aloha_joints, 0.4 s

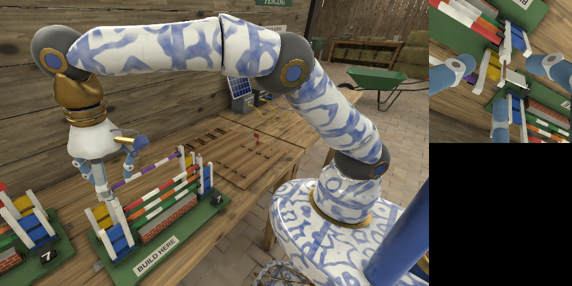R joints -57 42 -7 51 1 86 -41, 421 460 1111, 7 -1 -100, -4 100 -2, 55, tips 0 -36 147, 31 18 147, -30 18 147. Torso joints 553. Base. Camera 37 543 1407, 59 -61 -53, -72 -69 0
[-0.988, 0.733, -0.125, 0.886, 0.024, 1.494, -0.720, 0.39, 0.000, -0.036, 0.147, 0.031, 0.018, 0.147, -0.030, 0.018, 0.147, 0.553, 0.000, 0.000, 0.000]

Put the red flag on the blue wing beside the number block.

[-0.930, 0.493, -0.139, 1.271, 0.008, 1.347, -0.764, 0.39, 0.000, -0.035, 0.147, 0.030, 0.017, 0.147, -0.031, 0.018, 0.147, 0.553, 0.000, 0.000, 0.000]
